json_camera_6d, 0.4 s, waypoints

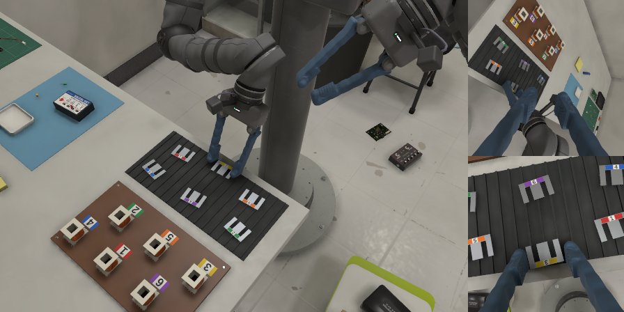R -20 15 909, -28 82 49, -78 -49 38, 51. L 125 -110 644, -75 50 44, -67 -59 -46, 25. Camera 748, 0 -61 -79
{"right": {"position": [-0.020, 0.015, 0.909], "rotation": [-0.557, 0.275, -0.784, -0.781, -0.495, 0.381], "gripper": 0.051}, "left": {"position": [0.125, -0.110, 0.644], "rotation": [-0.023, 0.636, -0.771, -0.666, -0.585, -0.463], "gripper": 0.025}}

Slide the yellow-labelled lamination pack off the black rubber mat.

{"right": {"position": [-0.015, 0.009, 0.910], "rotation": [-0.554, 0.279, -0.785, -0.783, -0.496, 0.376], "gripper": 0.053}, "left": {"position": [0.125, -0.111, 0.644], "rotation": [-0.026, 0.632, -0.775, -0.664, -0.590, -0.459], "gripper": 0.025}}
